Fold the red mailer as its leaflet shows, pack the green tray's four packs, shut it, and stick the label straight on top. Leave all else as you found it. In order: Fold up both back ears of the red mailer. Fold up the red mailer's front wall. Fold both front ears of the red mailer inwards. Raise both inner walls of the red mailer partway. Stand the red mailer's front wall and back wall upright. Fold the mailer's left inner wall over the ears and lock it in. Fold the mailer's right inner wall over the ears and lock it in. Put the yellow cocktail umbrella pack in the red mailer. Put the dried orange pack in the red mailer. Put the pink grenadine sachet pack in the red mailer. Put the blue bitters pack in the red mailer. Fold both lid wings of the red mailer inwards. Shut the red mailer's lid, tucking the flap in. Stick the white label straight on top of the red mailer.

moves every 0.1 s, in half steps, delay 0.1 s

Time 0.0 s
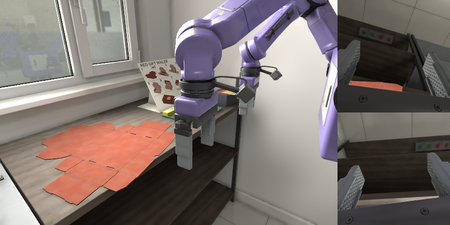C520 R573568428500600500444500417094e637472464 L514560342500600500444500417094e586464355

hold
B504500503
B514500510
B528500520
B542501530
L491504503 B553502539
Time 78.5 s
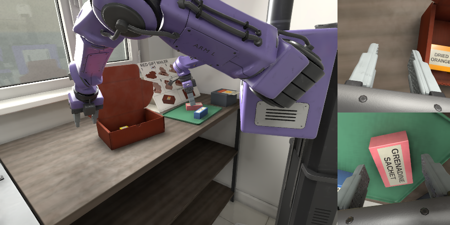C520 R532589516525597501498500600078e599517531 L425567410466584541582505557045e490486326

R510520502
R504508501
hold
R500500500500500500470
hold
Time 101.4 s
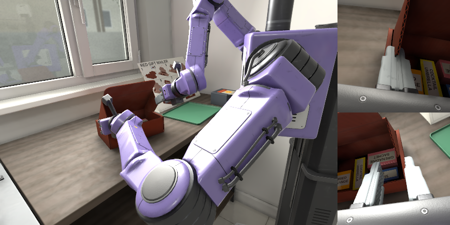C520 R491554439451555568586516549041e541465457 L437573425443526578581500559002e501554305

R481398446413560519510e546464573
R460400463416566516500e531482568
R441406480421570513509e516496562
R420420502426574507500
R409438523429578502510
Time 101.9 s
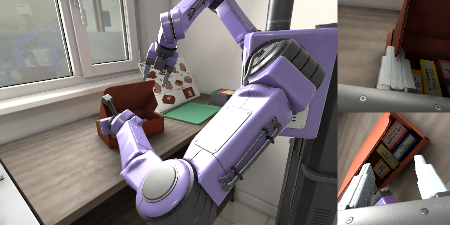C520 R484535431469584545592539491060e547461469 L437573425443526578581500559002e501554305

R403460542434582495500
R403482554439580491510e458546531
R409512567449572487500e450558530
R419536569461558489500e450562528
R444552553477536492500
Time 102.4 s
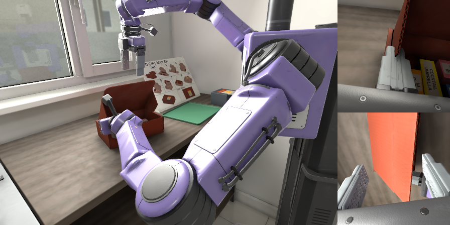C520 R463530441492599513567515427080e541468477 L437573425443526578581500559002e501554305

R469554529
R488536508
hold
hold
hold
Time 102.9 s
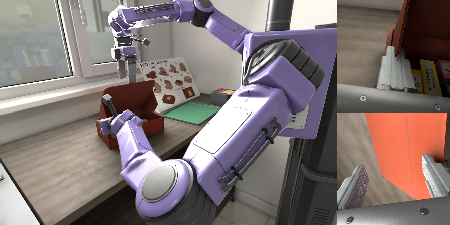C520 R457538446495600507559508420080e535476479 L437573425443526578581500559002e501554305

hold
R510514490500502500500
R518530477
R524546470
R519552471500502500500
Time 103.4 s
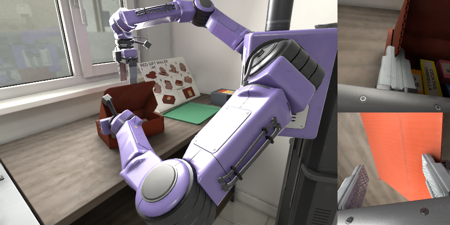C520 R460542444495600507558509419080e536475479 L437573425443526578581500559002e502555305

R514560480
R506564489e485520504
R500562498
R497554504500500500492
R497548508
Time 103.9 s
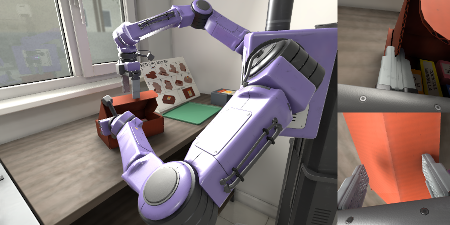C520 R461552441495600507558508419080e534478480 L437573425443525578581500559002e502555305

R497540508502500500478
R496532510
R495522507
R497518506500500500490
R499514504500500500490
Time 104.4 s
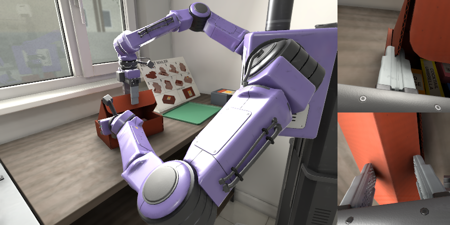C520 R460558443495600507558509419048e532480480 L437573425442525578580501559002e502555305

R502514500498500498491
hold
R502514498498500498500
hold
hold
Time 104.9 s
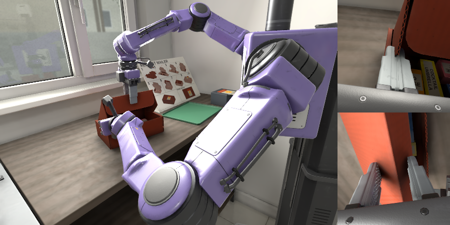C520 R460558443494600508558510419040e532480480 L437573425443525578581500559002e502555305

hold
L500496502500500500522
hold
hold
hold
R500506502 L503502494
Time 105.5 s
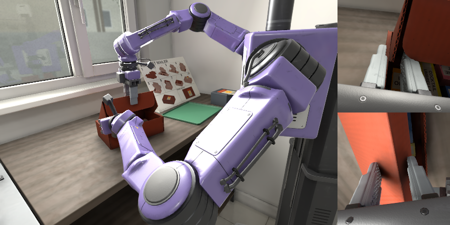C520 R460559442495600508558509419040e532481480 L437572425443525578581500559024e502555305

L515494470e519496471
L527484440e534484443
L509470414e533456427
L489468421e521444439
L480478452e508458465
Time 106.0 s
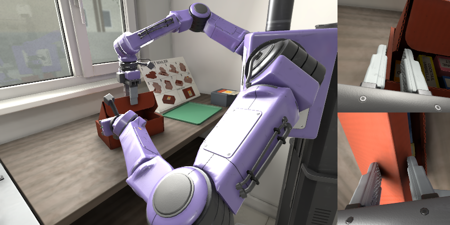C520 R460559442495600507558509419040e532481480 L440570416443525578581500559024e506553297

L489492484e502482488
Le498496500
hold
hold
R500500502500500500500
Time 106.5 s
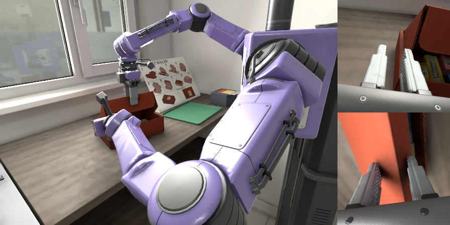C520 R460559442495600507558509419040e532481480 L438567410443525578581500559024e507547293

hold
hold
hold
hold
R506518491513502508500 L481488480500500500536
R511534482526502517500 L466478462
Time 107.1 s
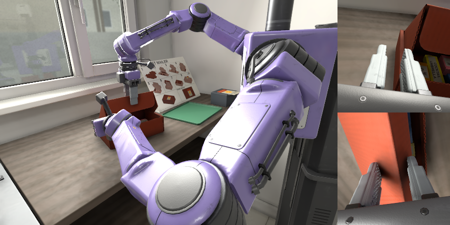C520 R460559442495600507558509419040e532481480 L438567410443525578581500559024e507547293

R516546476534500524500 L466478462
R516546478536500527500 L482490477
R513544484534500524500
R510542490532500524500
R507538493529500519500e496500428
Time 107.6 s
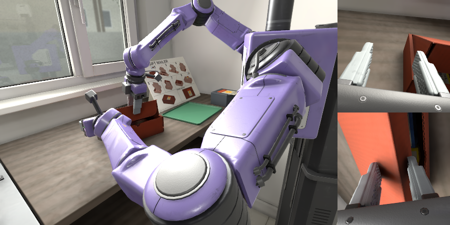C520 R463568438477592532553539425040e533474463 L433564405443525578581500559060e507541290

R508534491524500516530
R521524473507500505500
R535516453493500495500
R532520455487500492500
R524536470e483522507 L502500500500502500500
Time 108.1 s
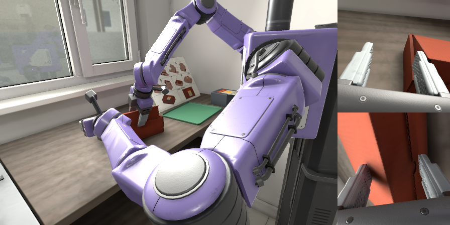C520 R467574433471587540550549429070e533475454 L433564405443525578581500559060e507541290

R511546484e475534514 L500500500
R506546491e476534512
R503534494
R503524496
R502514498
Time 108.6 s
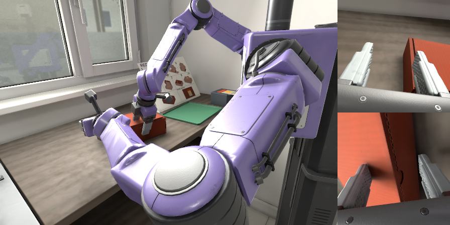C520 R469582430473588539551547428070e529480455 L433564405443525579581500558060e506540290

R500504500
R502482500
R508460501
R531438499
R557430500e543442522
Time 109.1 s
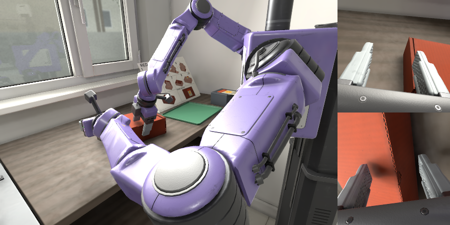C520 R470580429473588538551547428070e529479456 L433564405443525579581500558060e506541290

R569438498
R561454500
R536476500
hold
hold
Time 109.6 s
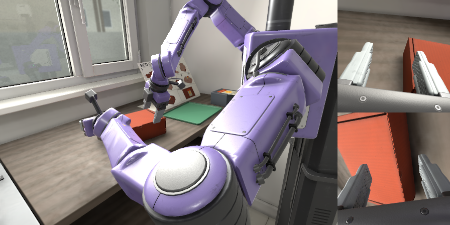C520 R482568429472588538551547428070e538468459 L433564405443525579581500558060e506541290

R500500500
hold
hold
hold
L502500500
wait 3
B499500499
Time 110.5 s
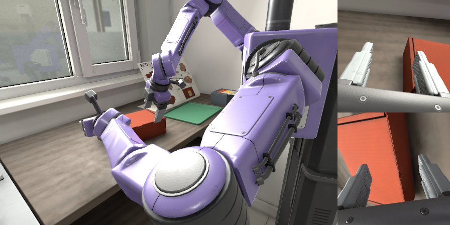C520 R482568429473588538551547428070e538468459 L433564405443525578581500559060e506541290

B493500493
B481500480
B466501467
R510496502 L510494502 B452501459
R510494500 L512492500 B442502451
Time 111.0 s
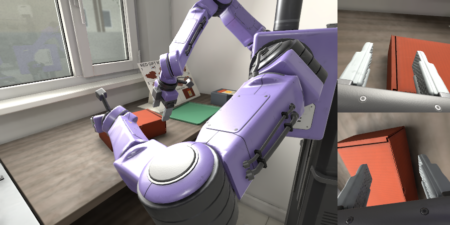C520 R496569436477589541543547423070e556468459 L445565417452525584587500550060e508541294

B436502442
R502498500 L502498500 B434503437
B436502438
B441502441
B449501449
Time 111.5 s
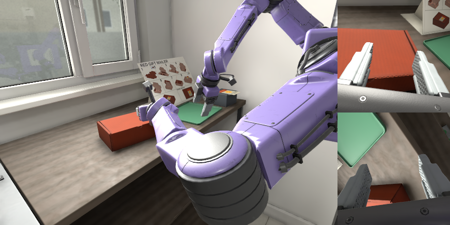C520 R534568441485588544527547416070e593467454 L480564432469525592595500532060e515541300

B459501458
R494502499 B473500472
L494504501 B487499486
R492504501 L492504499
hold
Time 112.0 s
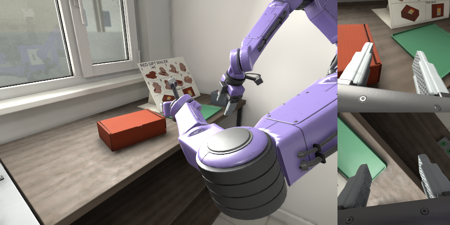C520 R554568440490588546518547414070e617467446 L499564437478525594598500522060e521541303

L498502500
hold
hold
hold
hold
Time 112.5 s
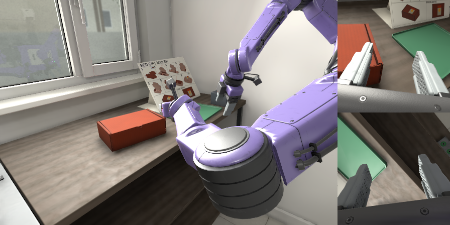C520 R553568441490588546518547414070e617468446 L499564438479525594598500522060e521541303

hold
hold
hold
R512500522504498501500 B500500500
R526502549510494502500
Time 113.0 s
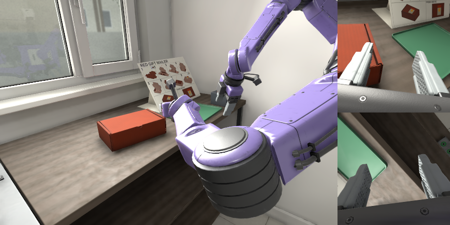C520 R553568441490588546518547414070e617468446 L499564438479525595598500522060e521541303

R543504589518490501500e534480524
R557504614522488502497e544478530
R567504629526488501500e547478533
R568504634526488501493e548480529
R568504632528486501500e542484526
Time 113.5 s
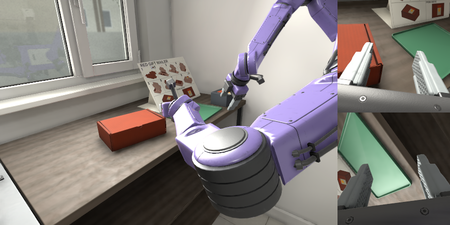C520 R565569465485580559525561424060e626463452 L499564438479525595598500522060e521541303

R568502632528486501500e540488527
R568502632529488499500e536492529
R568502634529488499500e533500534
R568502634529490499500e532506538
R568502634529490499500e533510544
